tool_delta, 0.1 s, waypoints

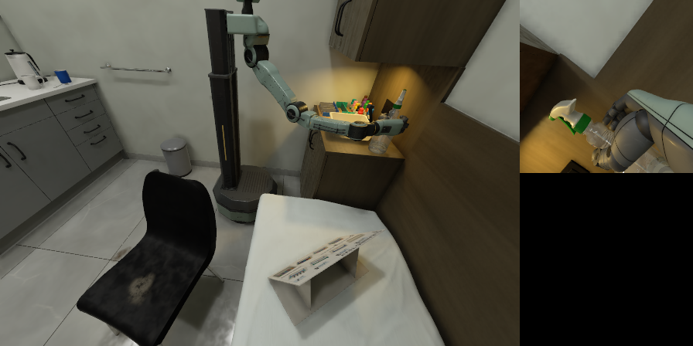R 681 355 927, 54 0 84, 84 0 -54, 49, tips 20 21 149, 27 90 150, 5 90 150, -16 91 145. Base. Camera 1375, 2 62 78, 100 -3 0

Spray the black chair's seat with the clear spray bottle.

R500500504500501500487t500506500i500492500m500492500r500492500
